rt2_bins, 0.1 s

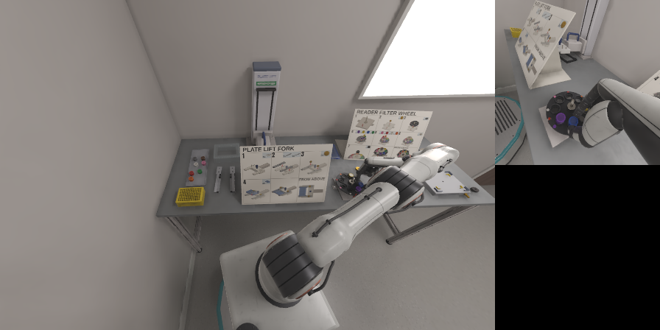R 296 -585 57, -13 32 -94, 92 39 0, 9, tips 22 44 177, 23 85 178, 10 64 89, -14 61 79, -31 59 72. Base. Camera 14 129 767, 62 -20 -76, -31 -95 0

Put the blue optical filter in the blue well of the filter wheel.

0 128 128 128 128 128 128 255 128 126 128 128 130 128 128 128 128 128 128 128 128 128 128 128 128 128
